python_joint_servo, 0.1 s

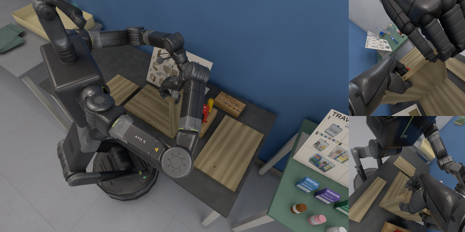R joints 78 67 -57 118 128 -92 -57, 298 -227 375, 0 0 -100, -40 91 0, 45, tips 15 17 124, 21 77 125, 4 77 125, -12 78 122, -27 79 109. L joints 79 0 -67 86 73 -74 5, 416 -179 329, -2 -1 -100, -25 97 0, 9, tips 14 -31 125, 21 -57 126, 4 -55 125, -13 -52 122, -28 -51 109. Torso joints 324. Base. Camera 30 -711 1050, 29 48 -83, 86 -51 0
right.servo_j([1.358, 1.175, -0.990, 2.064, 2.232, -1.601, -0.994])
right.gripper.move(0.045)
right.move_thumb(0.015, 0.017, 0.124)
right.move_index(0.021, 0.077, 0.125)
right.move_middle(0.004, 0.077, 0.125)
right.move_ring(-0.012, 0.078, 0.122)
right.move_little(-0.027, 0.079, 0.109)
left.servo_j([1.371, 0.008, -1.172, 1.497, 1.274, -1.287, 0.085])
left.gripper.move(0.009)
left.move_thumb(0.014, -0.031, 0.125)
left.move_index(0.021, -0.057, 0.126)
left.move_middle(0.004, -0.055, 0.125)
left.move_ring(-0.013, -0.052, 0.122)
left.move_little(-0.028, -0.051, 0.109)
torso.move(0.324)
base.move(0.000, 0.000, 0.000)

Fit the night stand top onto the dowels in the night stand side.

right.servo_j([1.358, 1.176, -0.990, 2.065, 2.232, -1.600, -0.994])
right.move_thumb(0.015, 0.016, 0.124)
right.move_middle(0.004, 0.076, 0.125)
right.move_little(-0.028, 0.080, 0.110)
left.servo_j([1.368, 0.007, -1.174, 1.495, 1.271, -1.284, 0.084])
left.gripper.move(0.000)
left.move_thumb(0.017, -0.078, 0.099)
left.move_index(0.019, -0.028, 0.110)
left.move_middle(0.005, -0.043, 0.119)
left.move_ring(-0.012, -0.044, 0.118)
